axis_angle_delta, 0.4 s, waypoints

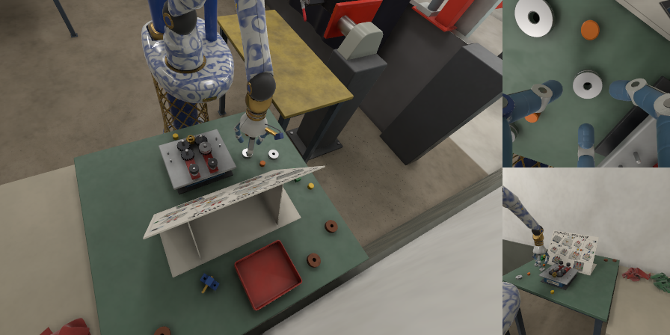R 498 87 64, 1 -1 -100, 3 -100 1, 53, tips 0 -34 147, 29 17 147, -30 17 147. Base. Camera 914 -191 725, -42 31 -85, 42 90 12

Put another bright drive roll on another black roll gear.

position: 0.0 -0.2 -4.2; rotation: 0.00 0.00 1.00 5.5; gripper: 5.3; thumb: 0.0 0.1 0.0; index: -0.1 -0.1 0.0; middle: 0.1 0.0 0.0
base: 0.0 0.0 0.0
